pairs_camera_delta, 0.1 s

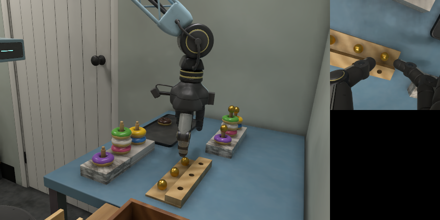R 55 93 741, -6 95 30, 19 -28 94, 36, tips 0 -31 175, 30 122 160, 0 28 177, -30 120 161. Camera 367, 5 -96 -28

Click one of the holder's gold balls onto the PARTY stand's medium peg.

position x=+4 y=+8 z=+2 rotation rx=-0.3 ry=+0.7 rz=-0.8 grip=-2 thumb thumb_x=+0 thumb_y=+1 thumb_z=+1 index index_x=+0 index_y=+3 index_z=-3 middle middle_x=+0 middle_y=+0 middle_z=+1 ring ring_x=+0 ring_y=+5 ring_z=-4
